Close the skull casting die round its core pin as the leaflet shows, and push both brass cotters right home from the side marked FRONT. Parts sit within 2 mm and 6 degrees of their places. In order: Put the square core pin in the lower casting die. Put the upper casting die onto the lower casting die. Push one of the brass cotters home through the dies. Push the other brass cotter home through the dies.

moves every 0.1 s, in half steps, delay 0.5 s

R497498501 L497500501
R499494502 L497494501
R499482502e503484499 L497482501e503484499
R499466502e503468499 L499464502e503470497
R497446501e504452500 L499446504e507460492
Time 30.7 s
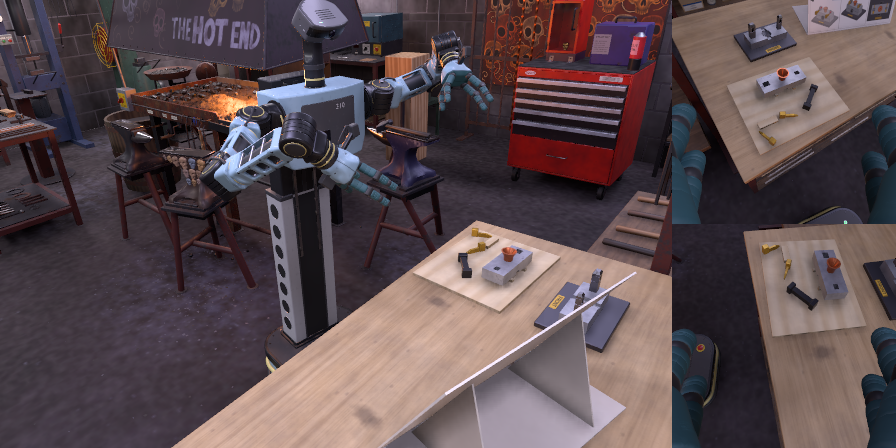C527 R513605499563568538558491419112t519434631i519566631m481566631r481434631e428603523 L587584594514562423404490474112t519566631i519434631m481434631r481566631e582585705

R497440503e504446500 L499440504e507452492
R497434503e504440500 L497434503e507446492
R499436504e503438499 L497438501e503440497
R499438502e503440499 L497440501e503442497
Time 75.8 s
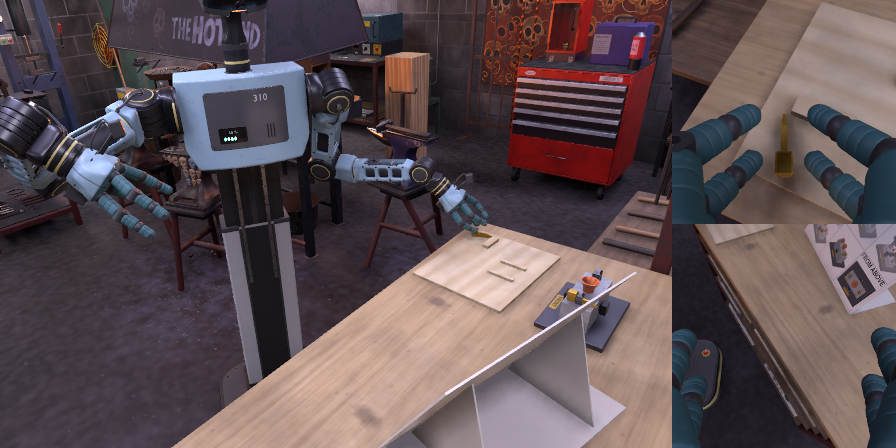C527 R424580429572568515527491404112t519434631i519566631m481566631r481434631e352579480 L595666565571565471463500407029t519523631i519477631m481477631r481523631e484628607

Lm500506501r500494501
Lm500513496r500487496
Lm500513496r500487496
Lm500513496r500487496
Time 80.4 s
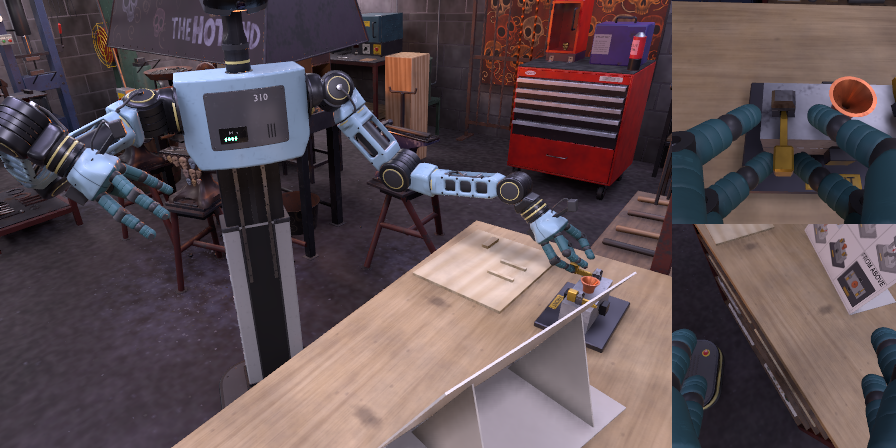C527 R424580429572568515527491404112t519434631i519566631m481566631r481434631e351579480 L632652486557564449433499425029t519523631i519477631m481487629r481512629e538618560

L513498490
L509498493
hold
hold
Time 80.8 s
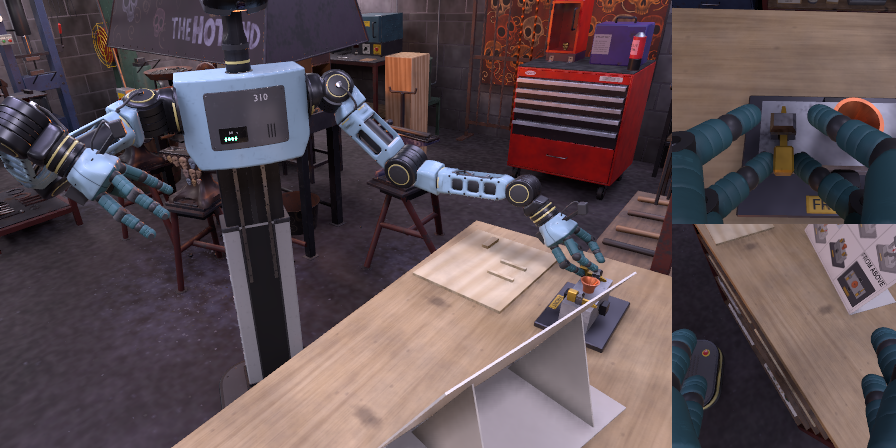C527 R424580429572568515527491404112t519434631i519566631m481566631r481434631e351579480 L636652483557564449433499425029t519523631i519477631m481487629r481512629e541613555

hold
hold
Lm500493500r500507500
L501498498499500497500m500495499r500505499
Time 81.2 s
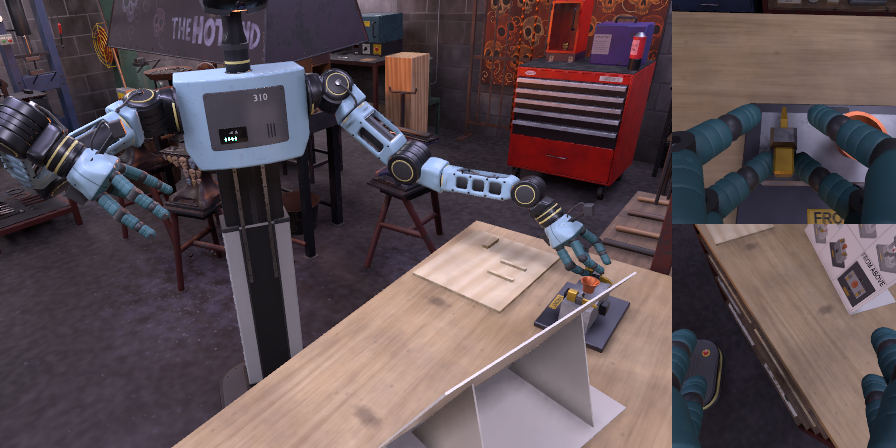C527 R423580429572568515527491404112t519434631i519566631m481566631r481434631e351579480 L637652482557565449433499425029t519523631i519477631m481487629r481512629e543611553

L501500498m500495499r500505499
Lm500493500r500507500
Lm500492502r500508502
Lm500494503r500506503
hold
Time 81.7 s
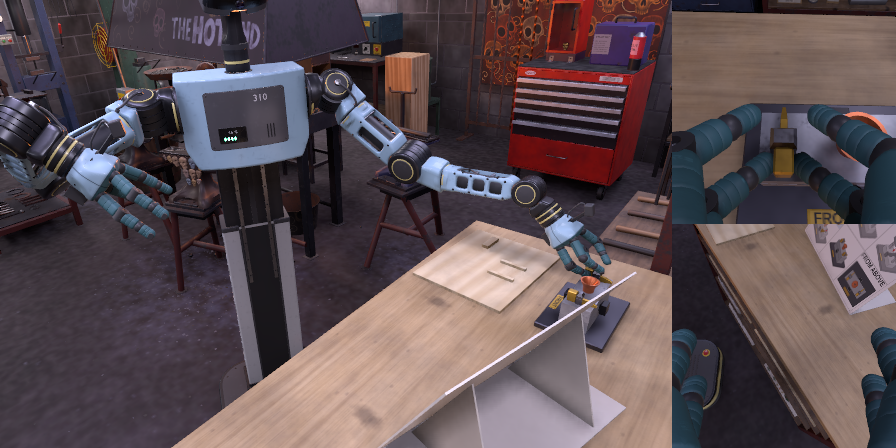C527 R424580429572568515527491404112t519434631i519566631m481566631r481434631e352579480 L638652482557564449433499425029t519523631i519477631m481484628r481516628e543610553

hold
hold
hold
hold
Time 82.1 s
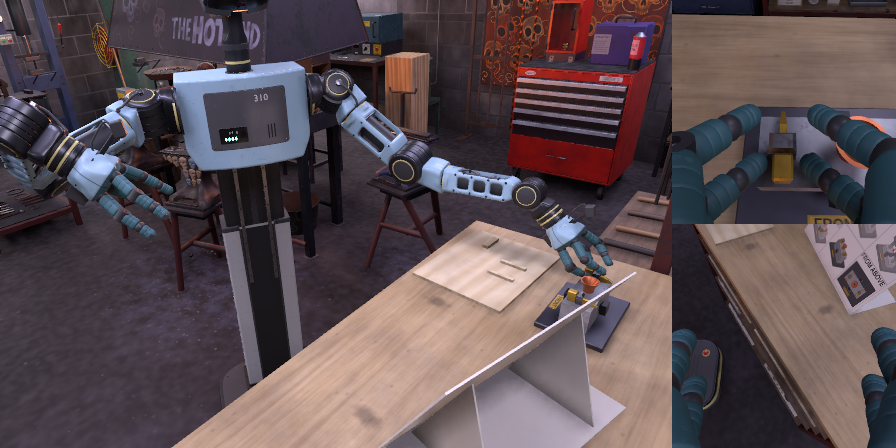C527 R424580429572568515527491404112t519434631i519566631m481566631r481434631e351579480 L638652481557564449433500425029t519523631i519477631m481477630r481523629e543611553

L497496503
hold
L497496503
hold
